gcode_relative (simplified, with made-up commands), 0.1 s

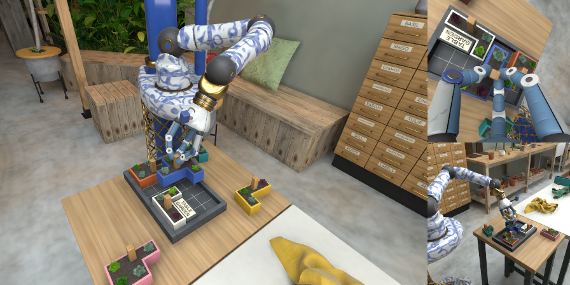R 525 -96 120, 20 -53 -82, -94 -34 0, 6, tips 0 -21 146, 5 3 146, -5 3 146. Base. Camera 1034 -193 522, -76 31 -57, 34 94 5

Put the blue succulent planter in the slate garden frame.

G91 G1 X1.0 Y-0.1 Z-3.4 A0.4 B0.0 C-1.1 S18.0
